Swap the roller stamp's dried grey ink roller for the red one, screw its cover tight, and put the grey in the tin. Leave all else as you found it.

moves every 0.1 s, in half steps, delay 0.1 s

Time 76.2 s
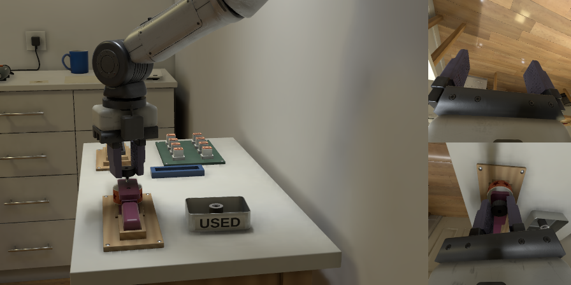C514 R468577486500600500590500543026e524488446 L380541479500600500406500467094e333523418

R500512500
R500512500
R500508500
R500504500
hold
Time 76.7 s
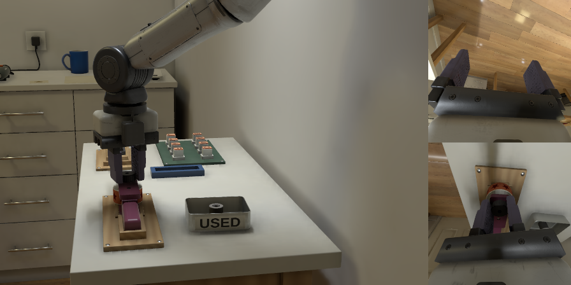C514 R468579486500600500590500543026e524489446 L380541479500600500406500467094e333523418

hold
R500502500500546500500
R500502500500590500500
R500502500500612500500
R500502500500614500500
R500502500500616500500
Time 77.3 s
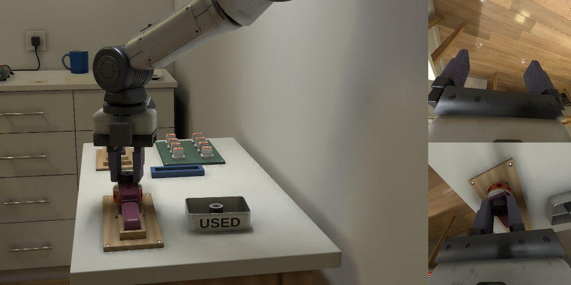C514 R468579486500600500597500474026e524491444 L380541479500600500406500467094e333523418

R500502500500614500500
R500502500500614500500
R500502500500614500500
R500502500501614502500
R500502500501614502500
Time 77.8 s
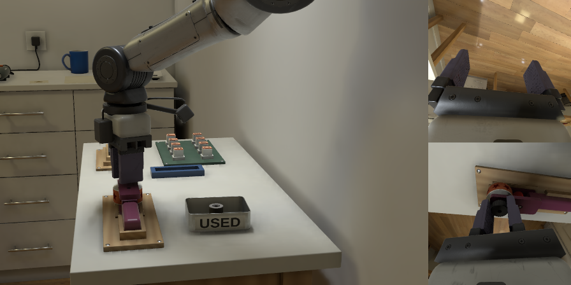C514 R468579486500600500539500408026e524494441 L380541479500600500406500467094e333523418

R500502500500616500500
R500502500500614500500
R500502500500614500500
R500502500501614502500
R500502500501614502500e497516486
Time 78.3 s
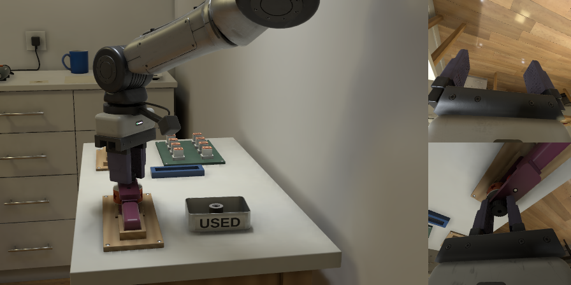C514 R468579486500600500434500425026e523499436 L380541479500600500406500467094e333523418

R498502501500614500500
R498502501500614500500
R500502500500614500500
R500502500500614500500
R500502500500614500500
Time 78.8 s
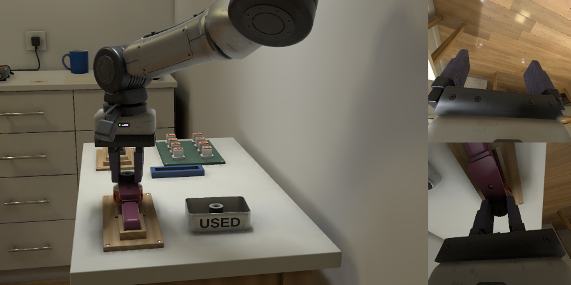C514 R468579486500600500401500516026e521505431 L380541479500600500406500467094e333523418

R498502501500614500500
R498502501500614500500
R498502501500614500500
R500502500500614500500
R500502500500614500500
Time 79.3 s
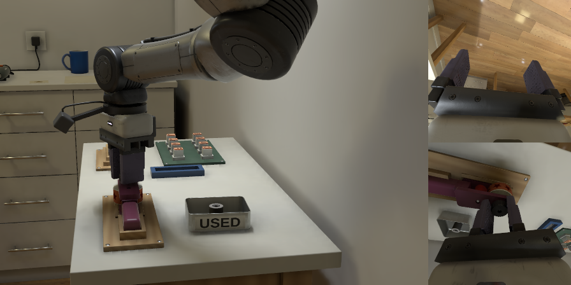C514 R468579486500600500461500592026e516515423 L380541479500600500406500467094e333523418

R500502500500614500500
R498502501500614500500
R498502501500610500511e458544466
R500502500500584500500
R500502500500554500500
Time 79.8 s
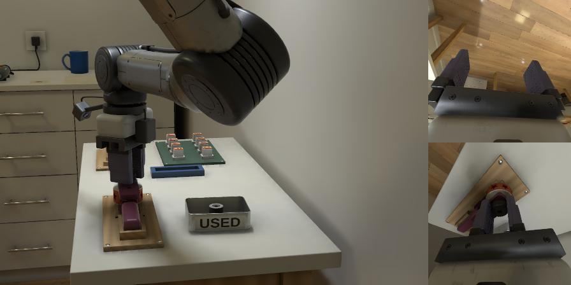C514 R468579486500600500552500586026e507525415 L380541479500600500406500467094e333523418

R500502500500526500500
hold
hold
hold
hold
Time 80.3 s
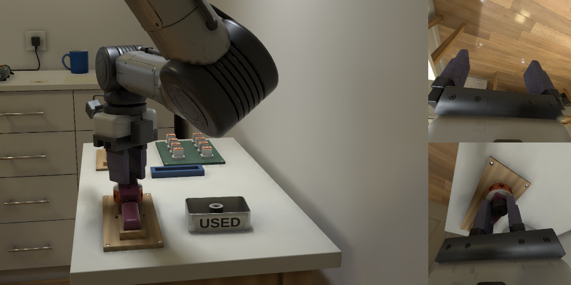C514 R468579486500600500562500579028e505527414 L380541479500600500406500467094e333523418

hold
hold
hold
R498500501500456500500
R498500501500412500500
R503498501500392500500e550452536
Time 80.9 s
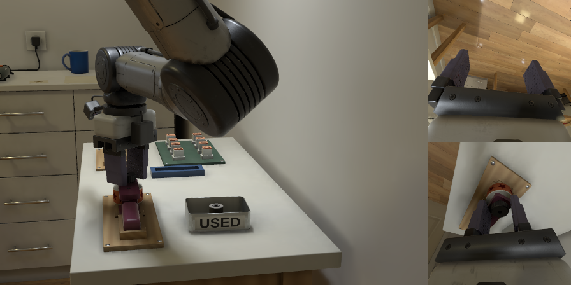C514 R467579486500600500544500590037e508524416 L379541479500600500406500467094e333523418

R503498501500390500500
R500500500500390500500
R498500501498390501500
R500500500498390501500
R500498500501392502500
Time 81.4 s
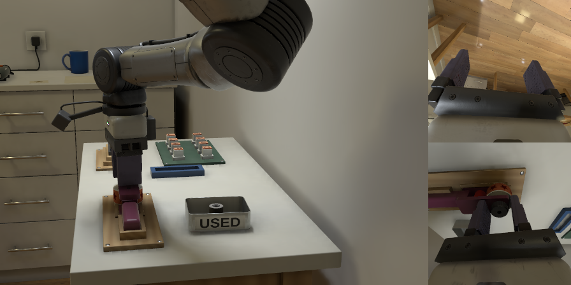C514 R467579487500600500450500586037e518513425 L380541479500600500406500467094e333523418

R500500500501390502500
R500500500500390500500
R500500500499390498500
R500498500500390500500
R500500500500390500500
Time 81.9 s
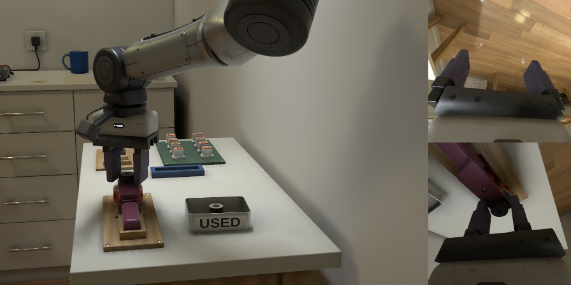C514 R468579486500600500400500506037e522504432 L380541479500600500406500467094e333523418

R500500500500390500500
R500500500500390500500
R500500500500390500500
R500498500499390498500
R500500500499390498500
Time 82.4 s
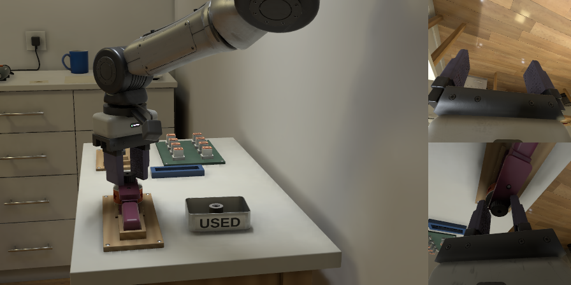C514 R468579486500600500440500420037e523498438 L380541479500600500406500467094e333523418

R500500500500390500500
R500500500500392500500
R500498500500390500500
R500500500500390500500
R500500500500390500500
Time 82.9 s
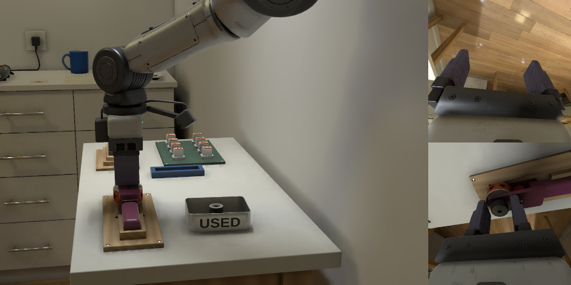C514 R468579486500600500534500406037e524494441 L380541479500600500406500467094e333523418

R500500500500390500500
R500500500500390500500
R500500500500390500500
R500500500500390500500
R500498500500390500500
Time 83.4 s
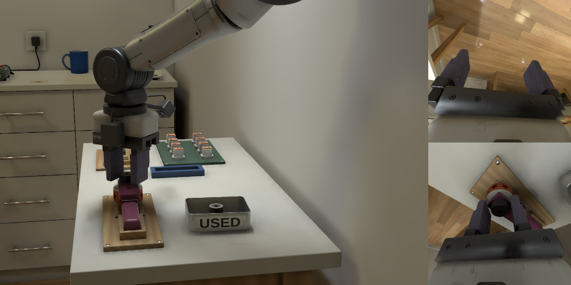C514 R468579486500600500597500476037e524490444 L380541479500600500406500467094e333523418

R500500500500390500500
R500500500500394500484
R500500500500418500500
R500500500500446500500
R500500500500474500500
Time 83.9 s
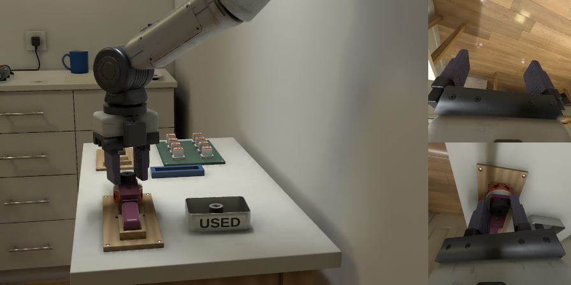C514 R468579486500600500582500558031e524488446 L380541479500600500406500467094e333523418

R500500500
hold
R500500500500500500492
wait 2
R500500500500544500500
R500500500500588500500
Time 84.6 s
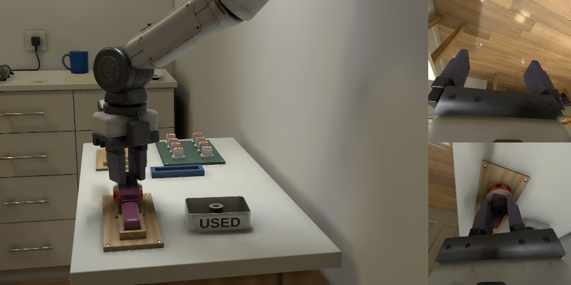C514 R468579486500600500583500555026e524488446 L380541479500600500406500467094e333523418

R500500500500608500500
R500500500500608500500
R500500500500610500500
R500500500500610500500
R500500500500610500500
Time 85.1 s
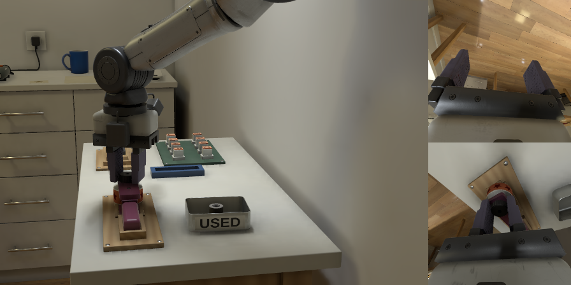C514 R468579486500600500592500462026e524491444 L380541479500600500406500467094e333523418

R500500500500610500500
R500500500500610500500
R498500501500608500500
R498500501500608500500
R500500500500610500500
